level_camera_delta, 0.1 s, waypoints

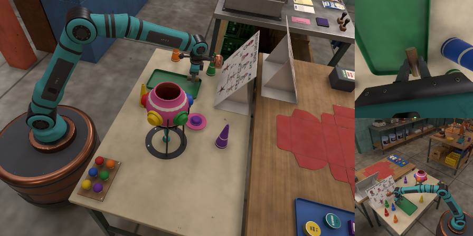R 142 887 1037, -1 100 1, 11 -1 99, 24. Base. Camera 928, 4 77 64, 100 -6 0

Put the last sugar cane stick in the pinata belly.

R499472495500502499497
